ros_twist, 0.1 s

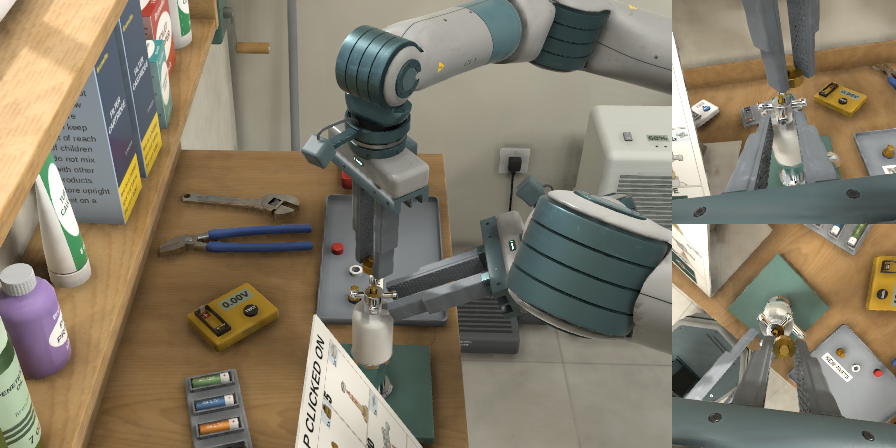R 678 46 1069, 0 -1 -100, 71 -71 0, 24. L 645 56 1018, 89 16 -42, 18 -98 0, 26. Base. Camera 554 853 1775, 16 -76 -62, -98 -20 -1

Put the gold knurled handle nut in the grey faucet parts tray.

right_twist: {linear: {x: 0.017, y: -0.231, z: -0.054}, angular: {x: 0.03, y: 0.00, z: -0.56}}
right_gripper: {position: 0.000}
left_twist: {linear: {x: -0.053, y: -0.008, z: 0.017}, angular: {x: -0.01, y: 0.00, z: -0.04}}
left_gripper: {position: 0.026}
cmd_vel: {linear: {x: 0.000, y: 0.000}, angular: {z: 0.00}}
